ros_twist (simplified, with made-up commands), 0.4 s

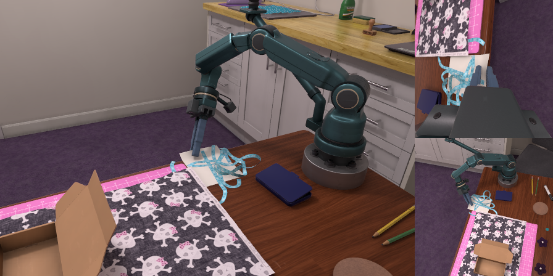R 276 -212 760, 45 50 -74, 1 -83 -55, 11. Camera 595 476 1220, -40 -78 -48, -89 45 2

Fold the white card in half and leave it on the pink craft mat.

twist: {linear: {x: -0.003, y: 0.013, z: 0.026}, angular: {x: -0.02, y: 0.02, z: 0.00}}
gripper: {position: 0.011}
